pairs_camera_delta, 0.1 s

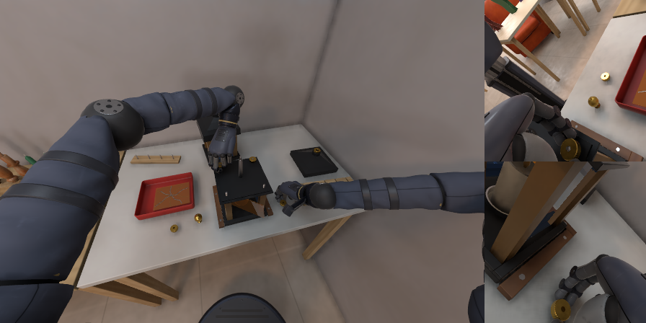R 164 163 651, 1 68 73, -46 -65 61, 21, tips 14 29 124, 24 65 125, 6 65 125, -10 43 56, -22 42 51. L -78 11 573, 0 71 71, 33 -67 67, 22, tips 15 -27 125, 24 -64 126, 6 -64 125, -10 -40 66, -21 -39 60. Base. Head 0 45. Camera 590, 0 -71 -70

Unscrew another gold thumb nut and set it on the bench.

R: position x=+1 y=+2 z=+1 rotation rx=-0.1 ry=+0.0 rz=+0.0 grip=+9 thumb thumb_x=+0 thumb_y=-6 thumb_z=+0 index index_x=+0 index_y=+5 index_z=+0 middle middle_x=+0 middle_y=+5 middle_z=+0 ring ring_x=+0 ring_y=+0 ring_z=+0 little little_x=+0 little_y=+0 little_z=+0 | L: position x=+0 y=+0 z=+1 grip=-19 thumb thumb_x=+4 thumb_y=-35 thumb_z=-15 index index_x=-2 index_y=+17 index_z=-7 middle middle_x=-1 middle_y=+15 middle_z=-7 ring ring_x=+0 ring_y=+0 ring_z=-3 little little_x=+0 little_y=+0 little_z=-2 | base forward=+0 left=+0 turn_left=+0.0 | head pan=+0.0 tilt=+0.1
